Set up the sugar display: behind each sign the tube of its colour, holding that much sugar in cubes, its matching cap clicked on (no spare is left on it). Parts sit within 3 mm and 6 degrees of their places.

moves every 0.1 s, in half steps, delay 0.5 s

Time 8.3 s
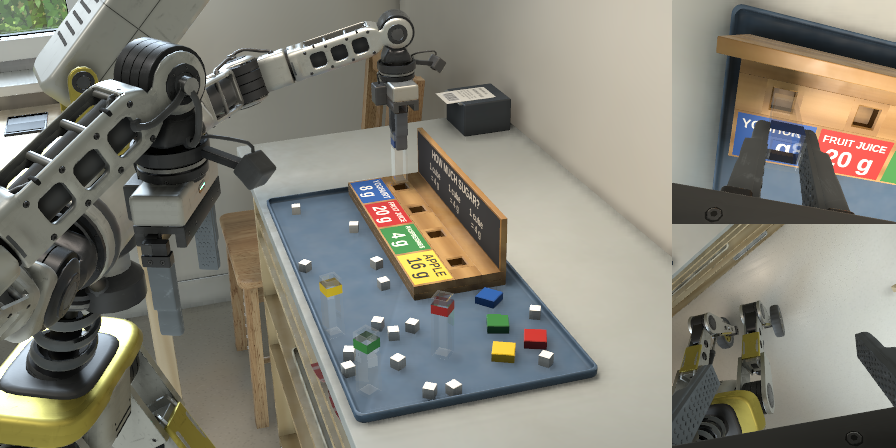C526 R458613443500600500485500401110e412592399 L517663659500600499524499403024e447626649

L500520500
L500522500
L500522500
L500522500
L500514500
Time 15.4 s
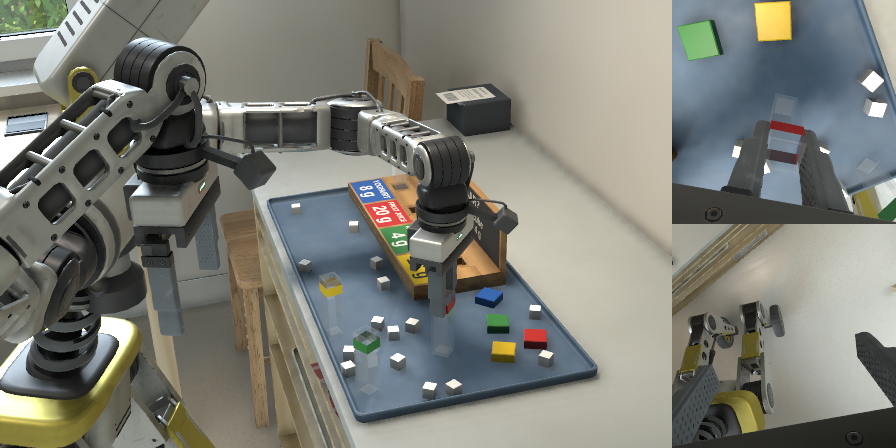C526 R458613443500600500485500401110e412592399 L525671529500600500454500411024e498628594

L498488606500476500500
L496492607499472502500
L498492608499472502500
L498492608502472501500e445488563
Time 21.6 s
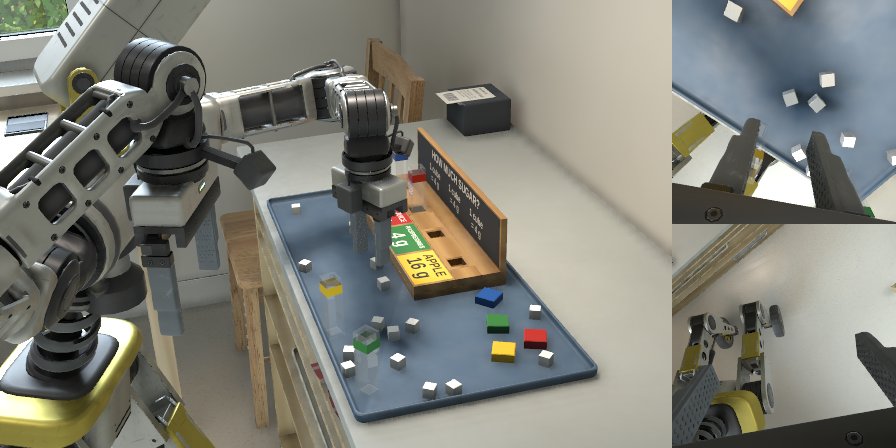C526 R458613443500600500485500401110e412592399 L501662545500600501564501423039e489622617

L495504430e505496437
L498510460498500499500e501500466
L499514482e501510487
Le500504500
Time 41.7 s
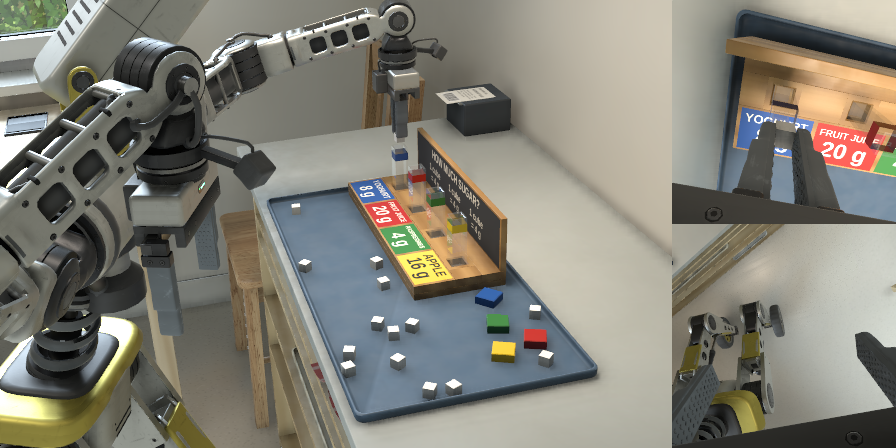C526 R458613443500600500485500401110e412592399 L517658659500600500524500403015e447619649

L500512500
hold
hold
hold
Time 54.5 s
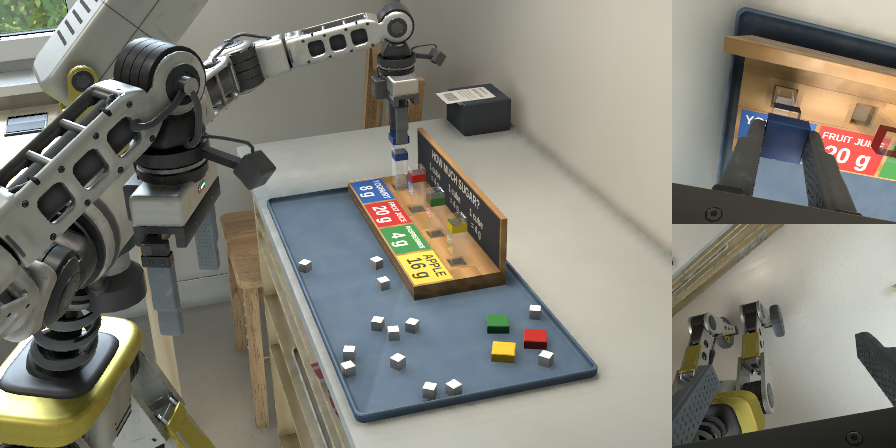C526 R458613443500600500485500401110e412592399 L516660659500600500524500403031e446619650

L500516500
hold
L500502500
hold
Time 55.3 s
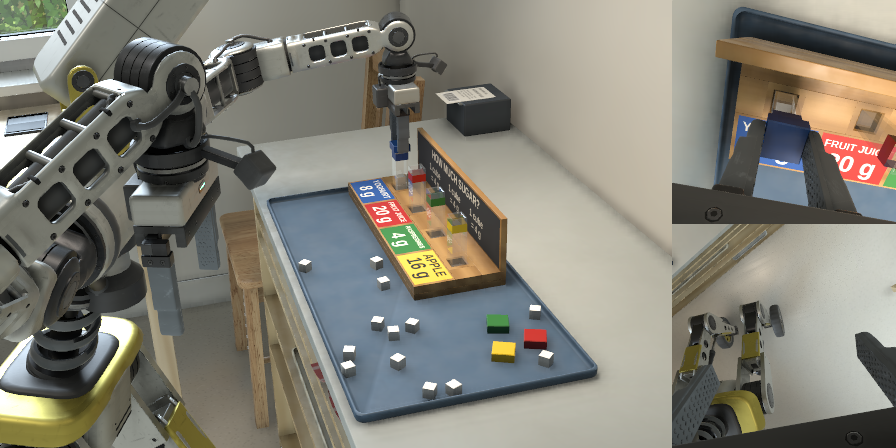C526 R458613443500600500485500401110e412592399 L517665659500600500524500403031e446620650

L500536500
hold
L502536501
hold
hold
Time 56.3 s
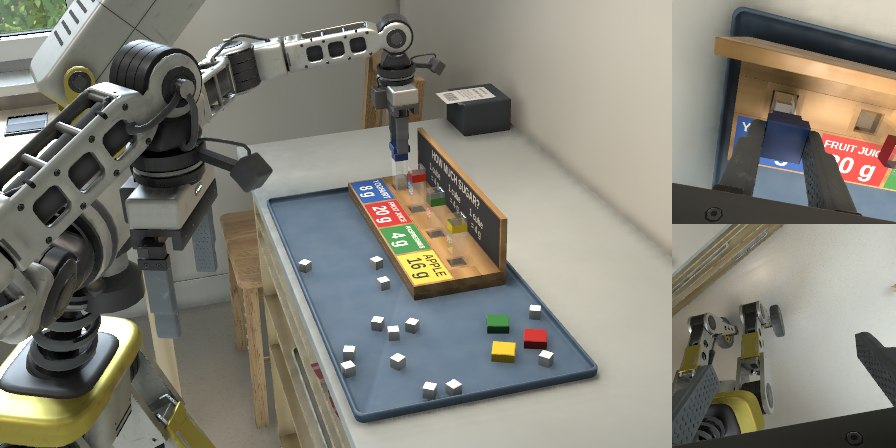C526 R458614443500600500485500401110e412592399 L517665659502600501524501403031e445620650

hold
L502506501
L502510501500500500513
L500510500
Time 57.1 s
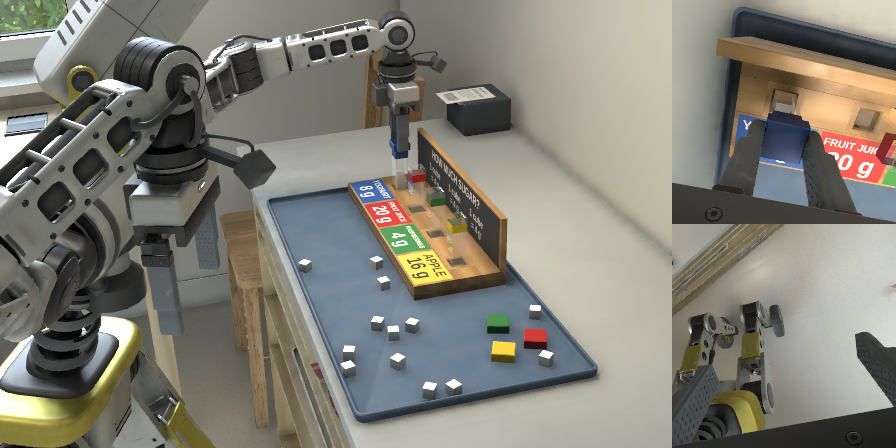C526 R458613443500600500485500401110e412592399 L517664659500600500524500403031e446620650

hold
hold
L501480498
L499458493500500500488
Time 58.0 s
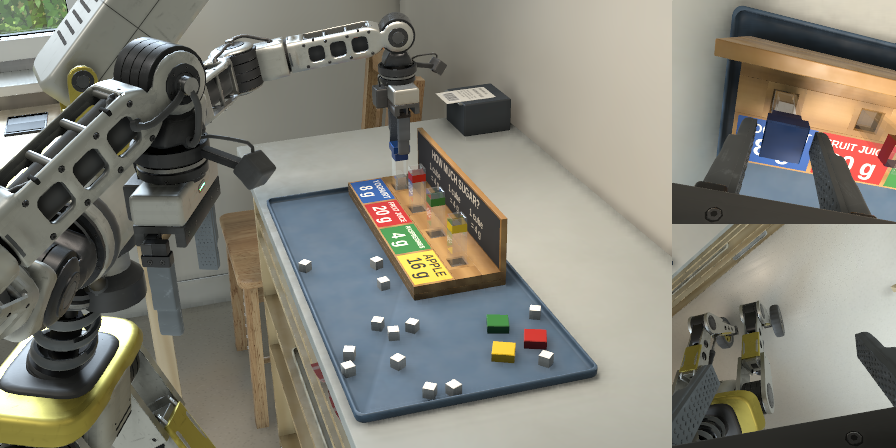C526 R458613443500600500485500401110e412592399 L517665659500600500524500403044e446620650

L478516393498478499500
L479532396498476499500
L480546398497476501500
L482558403497476501500
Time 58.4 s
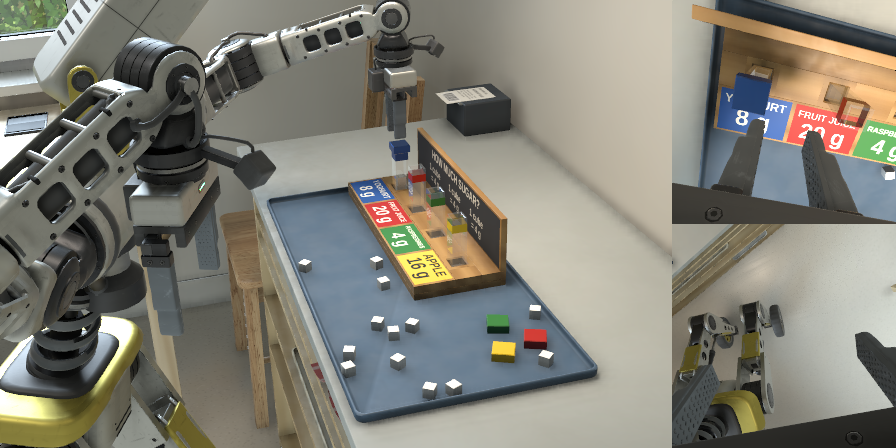C526 R458613443500600500485500401110e412592399 L515653647501600501527500404032e445619650

Re500502500 L484566410499478502500e520504493
L482574419500480500500
L485574422498484499500
L485576433497490501500
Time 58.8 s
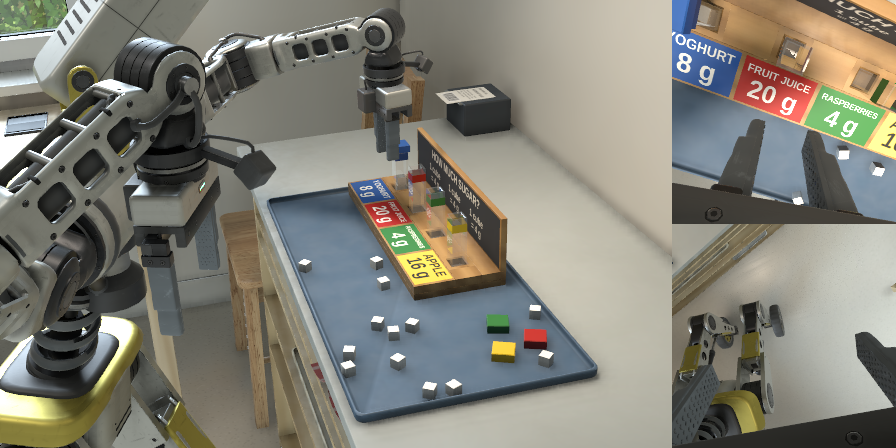C526 R458613443500600500485500401110e412592399 L510655627501600501539500408032e445619650

L489570445
L493558466500498500500
L497542486
L499522497
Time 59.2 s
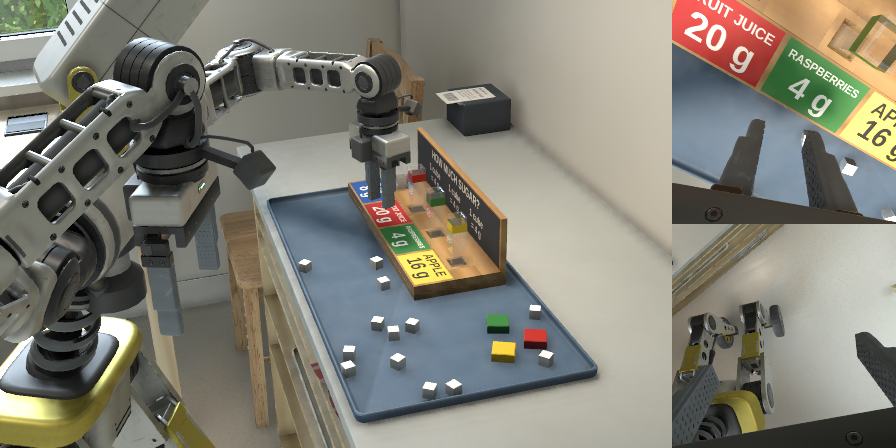C526 R458613443500600500485500401110e412592399 L506670605501600501555500417032e449620649

hold
L500500500
hold
L502500501500500500481
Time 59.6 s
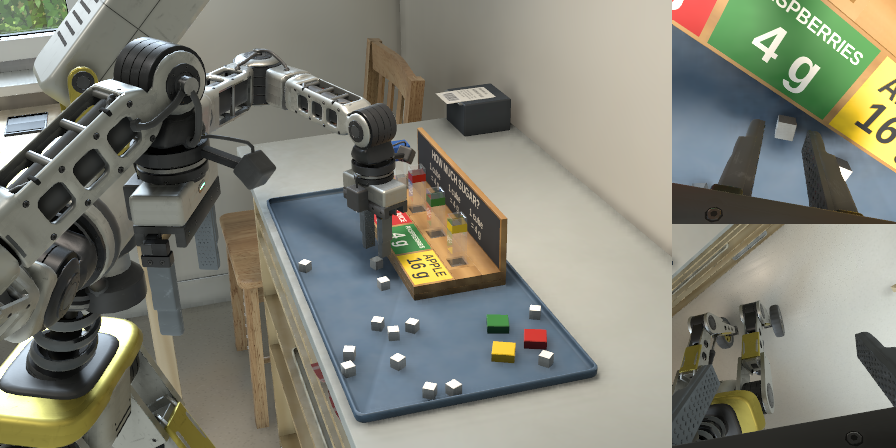C526 R458613443500600500485500401110e412592399 L504685593500600500559500419032e455624646

hold
L500500500
hold
L500500500500500500496
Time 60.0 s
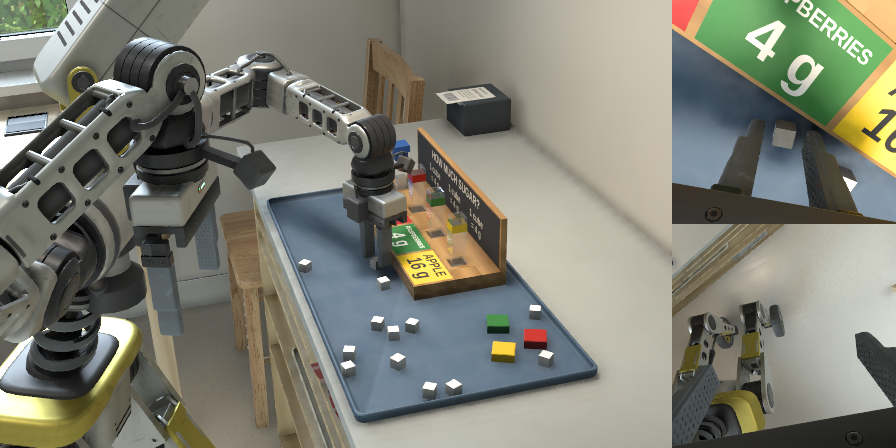C526 R458613443500600500485500401110e412592399 L504687593500600500559500420032e456625646

L500500500
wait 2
L501482503
L503460508
L510438522500502500500
L518424538500506500500
L526418552500514500500
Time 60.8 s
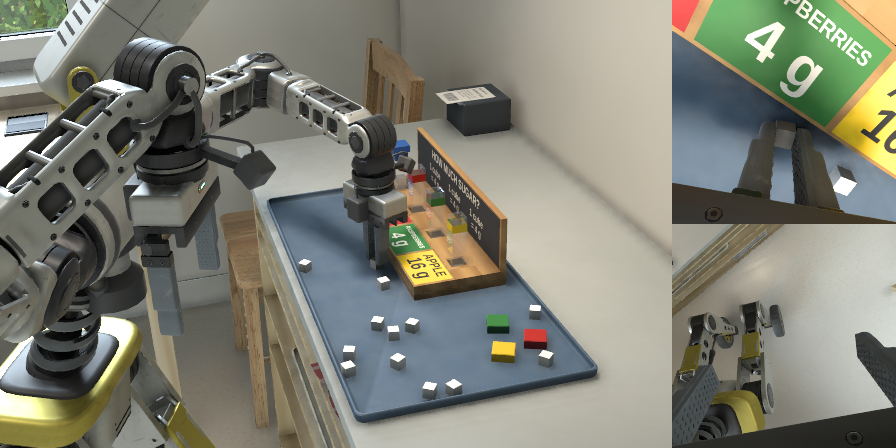C526 R458613443500600500485500401110e412592399 L504687593500600500559500420015e456625646

L529418560500522500500
L531424565500526500500
L534432569500528500500
L535456571500526500500
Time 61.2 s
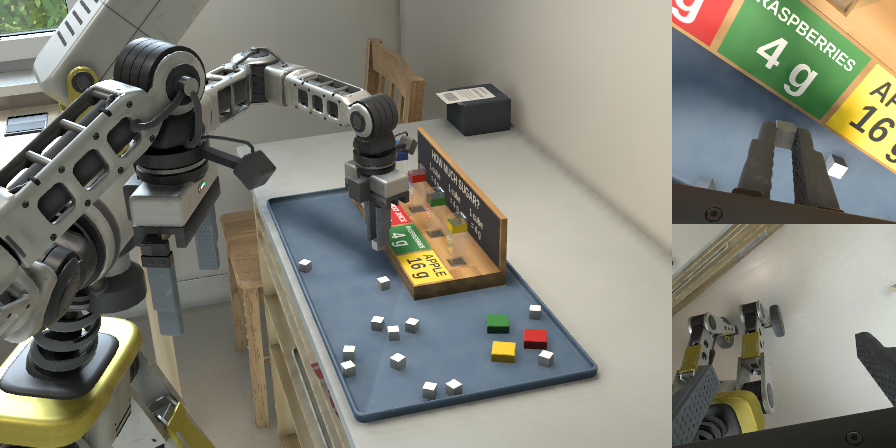C526 R458613443500600500485500401110e412592399 L505680595500600500559500419015e454623647

L536480574502524501500
L539498577503522499500
L539508577501520498500
L532510563500512500500
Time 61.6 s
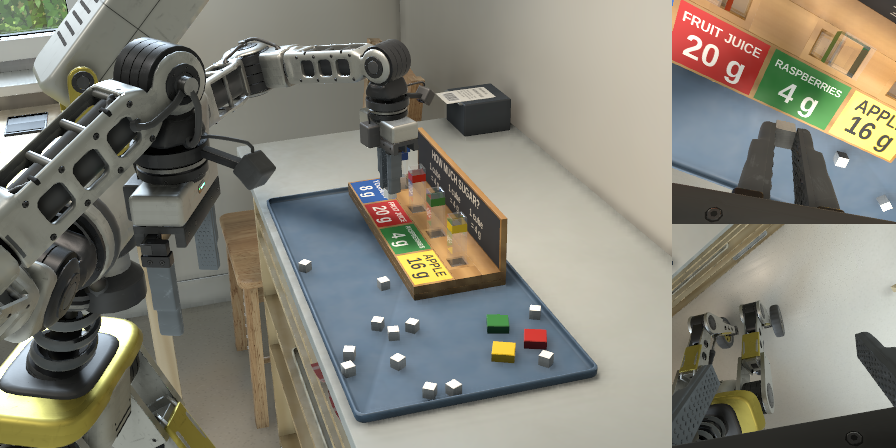C526 R458613443500600500485500401110e412592399 L512660609500600500545499410015e452620648

L521508544500506500500
L510504522
hold
hold
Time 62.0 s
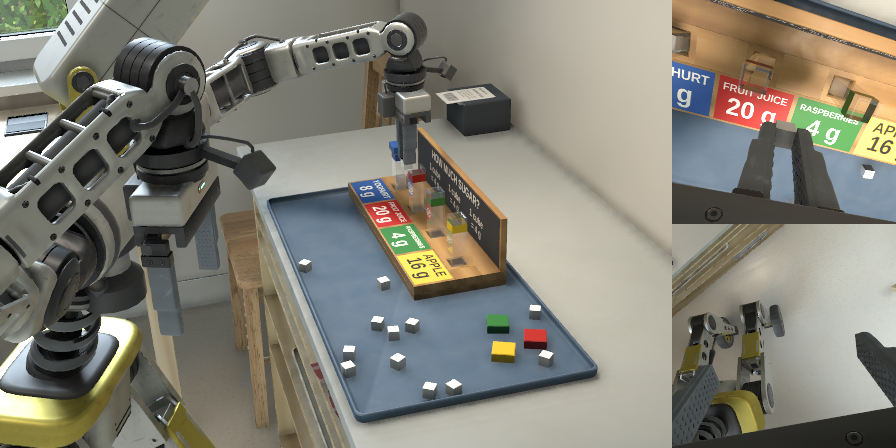C526 R458613443500600500485500401110e412592399 L519656626500600500528500404015e453620647

hold
hold
L500504500
L500510500
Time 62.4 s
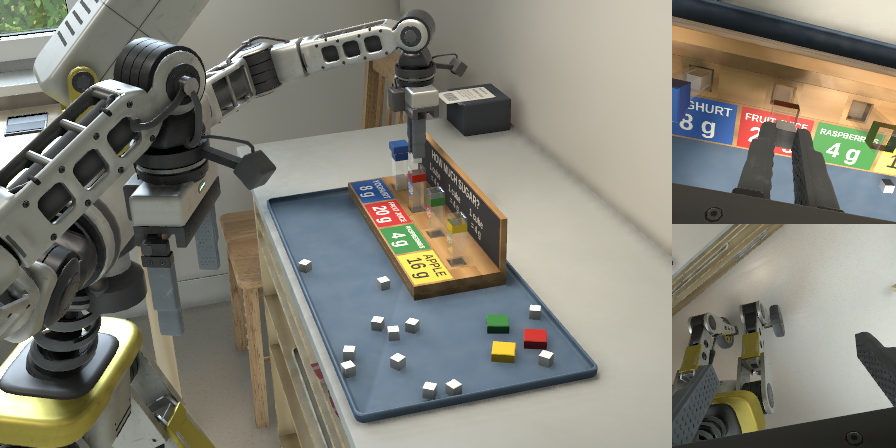C526 R458613443500600500485500401110e412592399 L523658634500600499524499403015e454620647

L500516500
L500520500
L500520500
L500520500500500500510
hold
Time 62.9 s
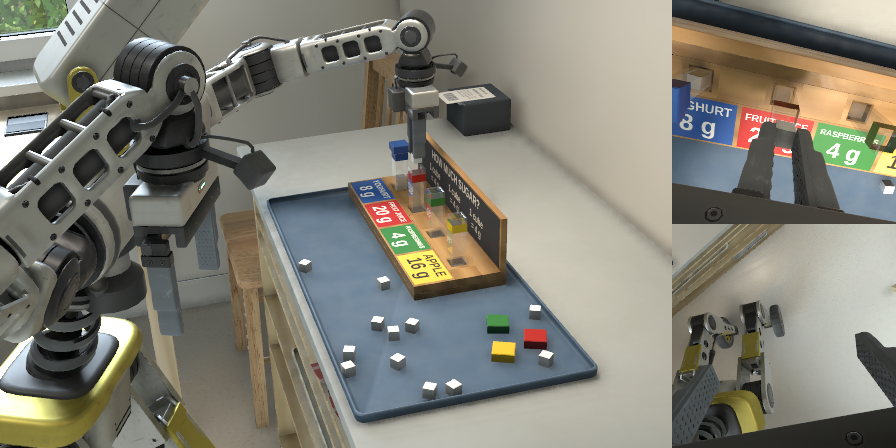C526 R458613443500600500485500401110e412592399 L523658634500600499524499403015e454620647

L500504500
hold
hold
hold
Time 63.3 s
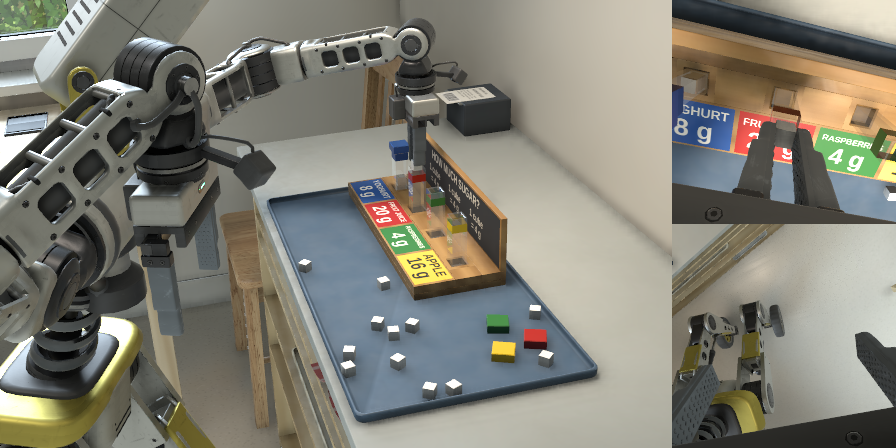C526 R458613443500600500485500401110e412592399 L523662634500600499524500403015e454621647

L500498500
L499490497e502492501
L497482492501500498507e502492501
L492484473e502496501
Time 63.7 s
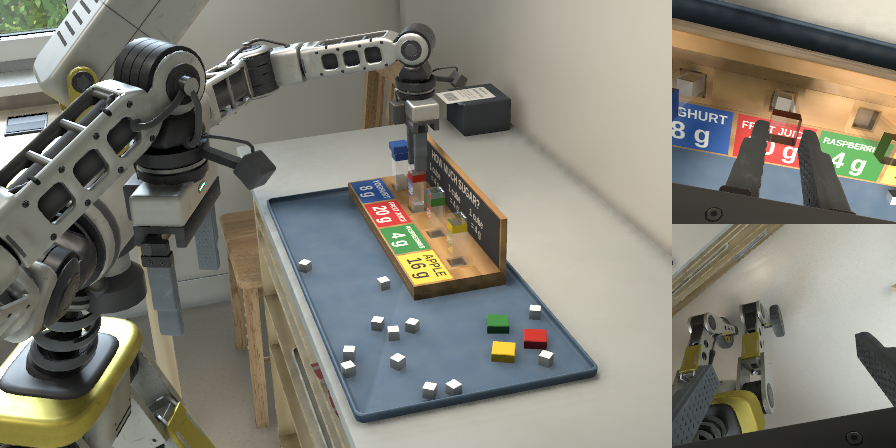C526 R458613443500600500485500401110e412592399 L523664634500600499524500403025e454621647

L486490451500500500500e502498501
L479492426500498500500e504498500
L473496410500494500500e510500498
L470500402499492502500e515500495
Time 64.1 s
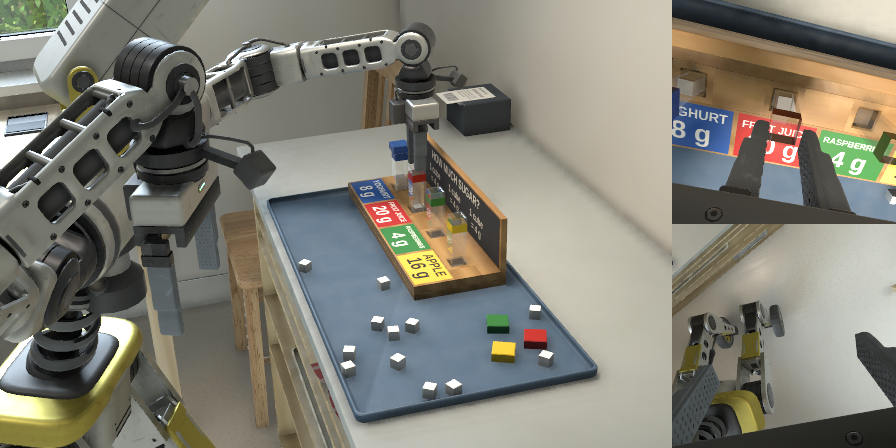C526 R458613443500600500485500401110e412592399 L523663633500600499524500403025e454620647

L469502400499490502500e523500492
L469506400500490500500e529502488
L471512401500490500500e535504484
L473522404500490500500e536506483
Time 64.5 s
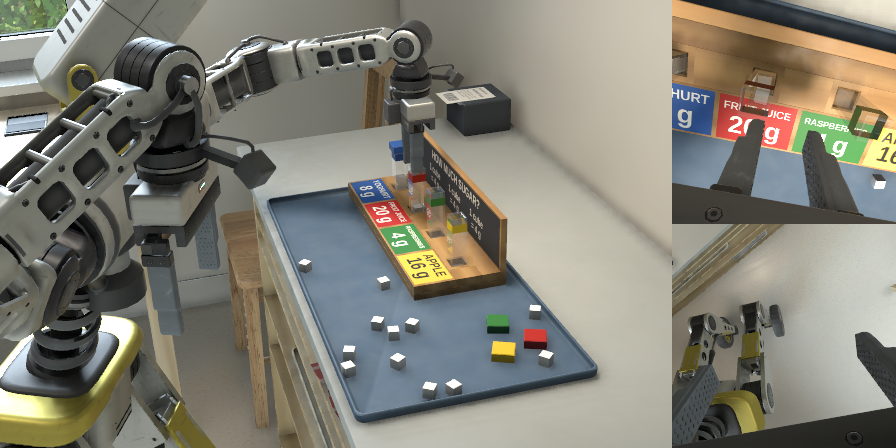C526 R458613443500600500485500401110e412592399 L521660626501600500524500403032e454620647

L474536408497490501500e537510479
L475556420497490501500e536516476
L480572435500492500500e530520480
L486584455500496500500
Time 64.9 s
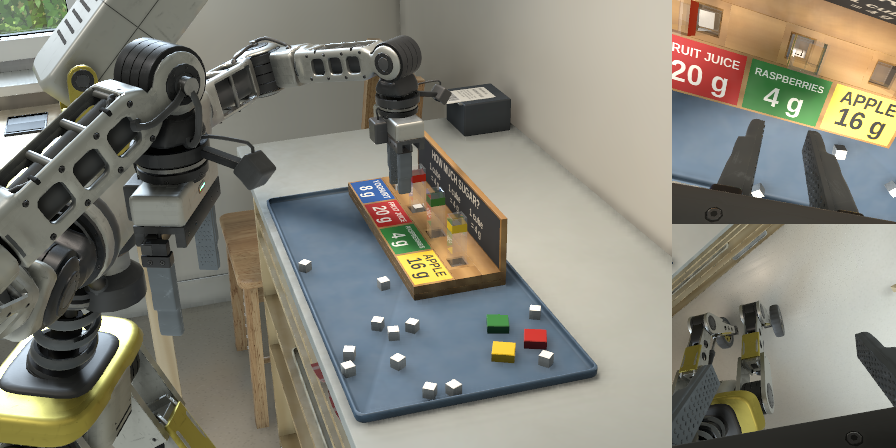C526 R458613443500600500485500401110e412592399 L515660605500600500530500405032e458620645

L492584473
L497568488
L499546497
L500524500
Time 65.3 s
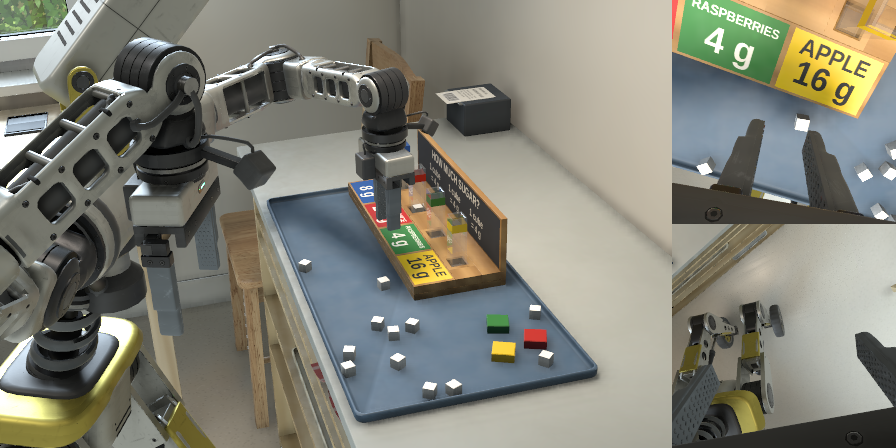C526 R458613443500600500485500401110e412592399 L508668583500600500538500408032e466622641

hold
hold
hold
hold
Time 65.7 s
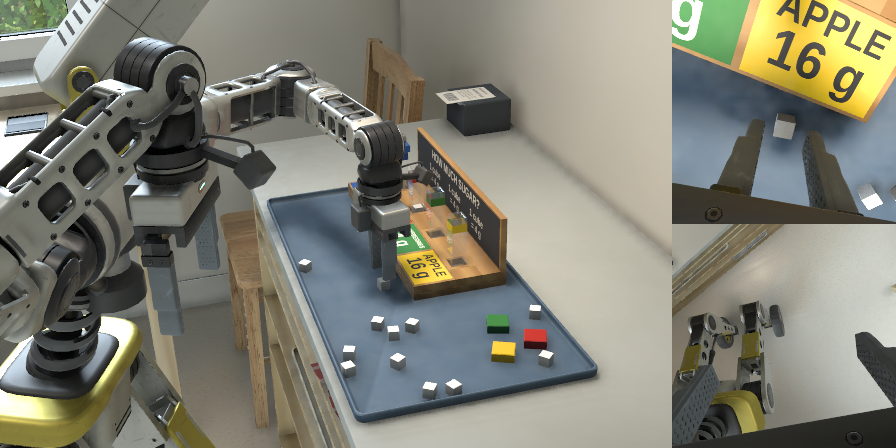C526 R458613443500600500485500401110e412592399 L506685576500600500540500408032e470627638

L500500500500500500480
hold
hold
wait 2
L500500500500500500496
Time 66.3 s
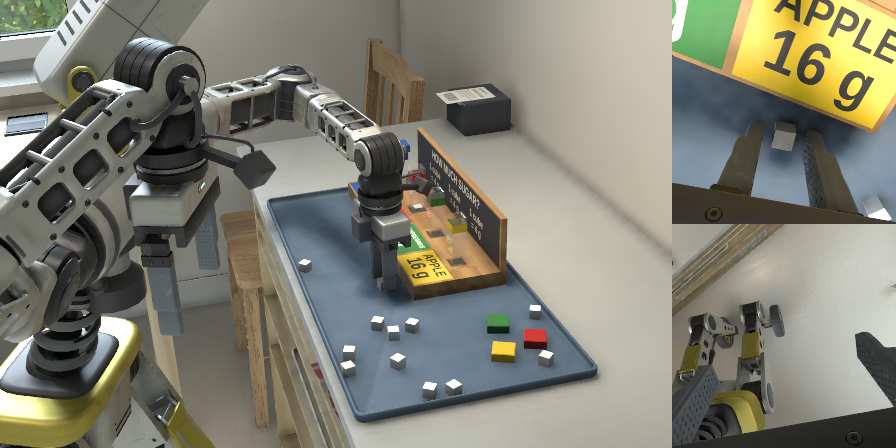C526 R458613443500600500485500401110e412592399 L506688576500600500540500408032e469628638

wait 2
L500482504
L503462514
L510446537
L518440560500502500500
L523436575500504500500
L526438583500506500500
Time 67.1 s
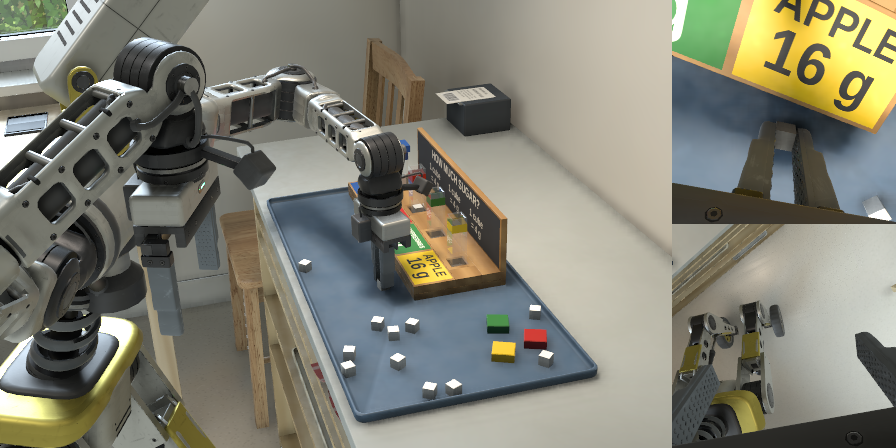C526 R458613443500600500485500401110e412592399 L506688576500600500540500408015e469628638

L526440587500508500500
L527442590502510501500
L527444590502512501500
L525452589500510500500
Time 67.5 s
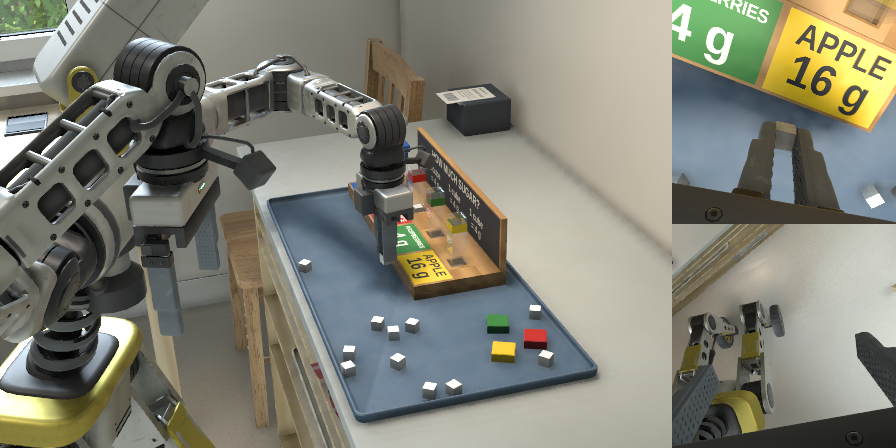C526 R458613443500600500485500401110e412592399 L508679581501600500539500408015e465625641

L523466579500508500500
L520482570502508501500
L521498572503508499500
L524508577501506498500
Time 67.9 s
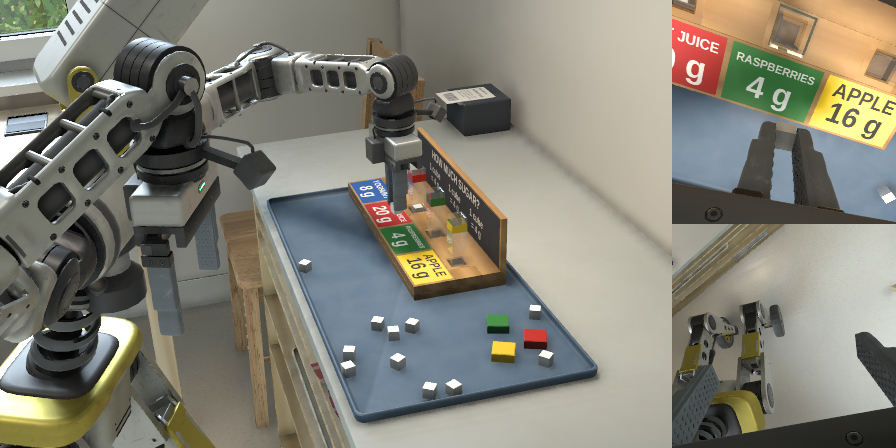C526 R458613443500600500485500401110e412592399 L514664602501600500534499406015e457621645

L521510568
L515508547
L508504523
hold
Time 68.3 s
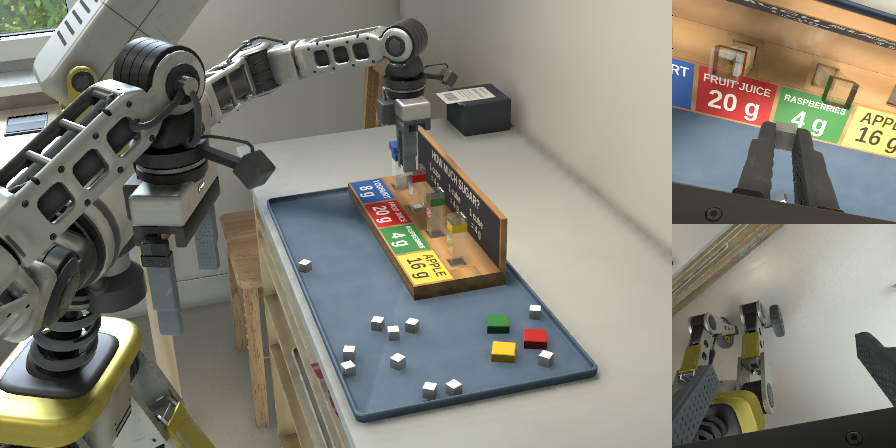C526 R458613443500600500485500401110e412592399 L518657617500600499528499404015e455620647

L500500500
hold
hold
L501504498
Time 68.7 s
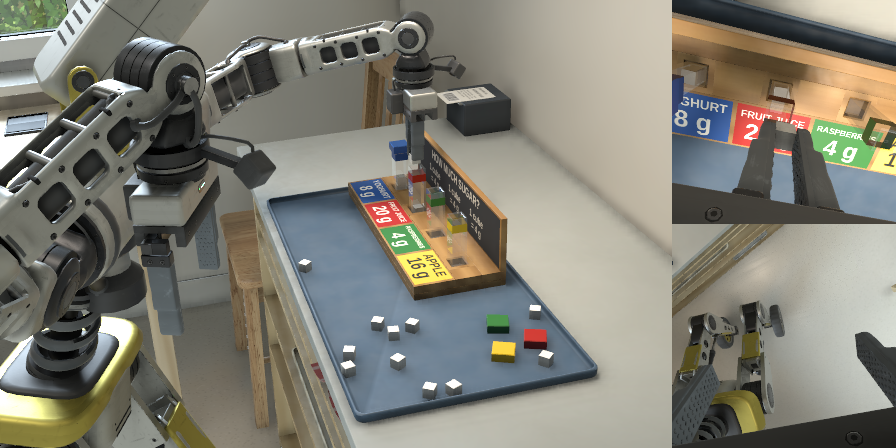C526 R458613443500600500485500401110e412592399 L523658633500600499524499403015e454620647

L501510498
L503520499
L503526499500500500510e499498502
L500520500e499498502
Le499498502
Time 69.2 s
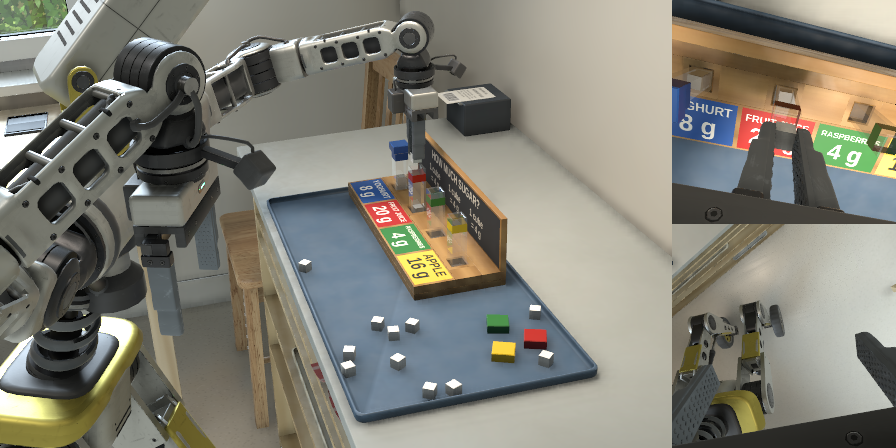C526 R458613443500600500485500401110e412592399 L523659634501600500525500403015e454620647

hold
hold
hold
L499490497
